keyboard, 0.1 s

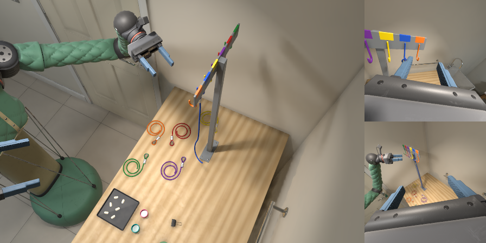R -381 647 256, 83 36 42, 47 -6 -88, 110. L -83 754 631, 61 20 -77, -78 -3 -62, 62. Camera 2390, -2 87 49, 100 2 0

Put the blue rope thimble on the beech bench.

L> d2 f22 w3 k1 q4 l1 x12
